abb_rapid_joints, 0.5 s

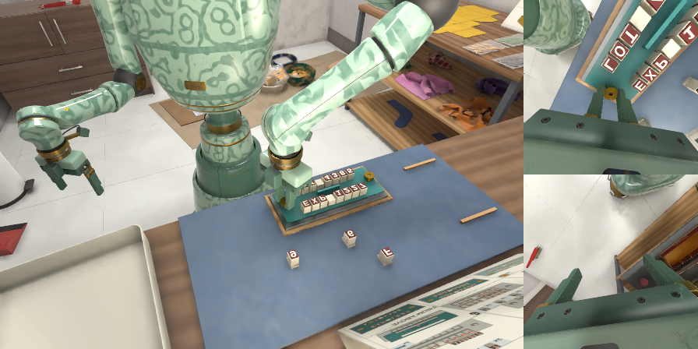R joints 6 -1 12 101 134 127 123, 366 -303 2, 0 0 -100, 0 100 0, 110. L joints 85 53 -124 112 -133 64 -164, 361 271 55, 0 0 -100, 59 81 0, 22. Torso joints 374. Base. Camera 829 348 585, -70 -19 -69, -22 97 -5
T_ROB_R: MoveAbsJ [5.7,-1.0,12.0,101.3,134.0,126.8,122.8], vmax, fine, tool0;
T_ROB_R: g_MoveTo 110.0;
T_ROB_L: MoveAbsJ [85.1,52.8,-124.0,112.0,-132.9,63.8,-163.7], vmax, fine, tool0;
T_ROB_L: g_MoveTo 22.4;
Set_torso [373.9];
Set_base [0.0,0.0,0.0];

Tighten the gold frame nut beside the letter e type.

T_ROB_R: MoveAbsJ [5.7,-1.0,12.1,101.2,134.0,126.7,122.8], vmax, fine, tool0;
T_ROB_L: MoveAbsJ [85.0,52.9,-123.9,112.1,-132.9,64.0,-163.3], vmax, fine, tool0;
T_ROB_L: g_MoveTo 37.4;
Set_base [0.0,0.1,0.0];
